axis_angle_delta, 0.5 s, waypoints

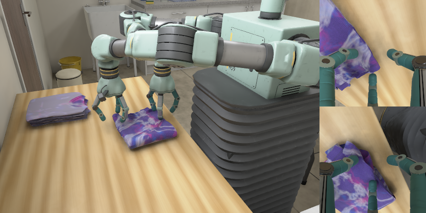R 332 -129 34, 0 0 -100, -50 87 0, 62, tips 0 -39 147, 33 19 147, -34 19 147. L 511 -141 48, 0 1 -100, 100 0 0, 62, tips 0 39 146, 34 -20 146, -34 -20 147. Base. Camera 637 631 509, -32 -81 -49, -93 36 0

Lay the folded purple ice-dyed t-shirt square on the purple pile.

right position: -0.1 0.1 -0.7; gripper: 6.2; thumb: 0.0 0.0 0.0; index: 0.0 0.0 0.0; middle: 0.0 0.0 0.0
left position: -0.1 0.3 -2.0; rotation: 0.10 0.42 0.90 0.1; gripper: 6.2; thumb: 0.0 0.0 0.0; index: 0.0 0.0 0.0; middle: -0.1 0.0 0.0
base: 0.0 0.0 0.0
